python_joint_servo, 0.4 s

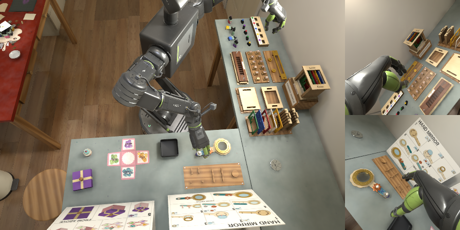R joints -18 132 -2 134 58 -50 112, 392 -368 951, 0 1 -100, 82 -57 -1, 96, tips 15 -12 123, 24 106 124, 6 106 125, -10 41 66, -21 39 59. L joints 102 64 -67 117 77 -102 60, 442 292 1137, 0 0 -100, -98 -22 0, 20, tips 15 -29 125, 24 -65 125, 6 -64 125, -10 -40 66, -22 -39 59. Torso joints 391. Base. Camera 425 -718 1940, -20 38 -90, 87 49 1
right.servo_j([-0.317, 2.307, -0.043, 2.335, 1.017, -0.868, 1.959])
right.gripper.move(0.096)
right.move_thumb(0.015, -0.012, 0.123)
right.move_index(0.024, 0.106, 0.124)
right.move_middle(0.006, 0.106, 0.125)
right.move_ring(-0.010, 0.041, 0.066)
right.move_little(-0.021, 0.039, 0.059)
left.servo_j([1.788, 1.112, -1.161, 2.042, 1.337, -1.784, 1.044])
left.gripper.move(0.020)
left.move_thumb(0.015, -0.029, 0.125)
left.move_index(0.024, -0.065, 0.125)
left.move_middle(0.006, -0.064, 0.125)
left.move_ring(-0.010, -0.040, 0.066)
left.move_little(-0.022, -0.039, 0.059)
torso.move(0.391)
base.move(0.000, 0.000, 0.000)

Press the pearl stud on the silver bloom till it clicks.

finish()
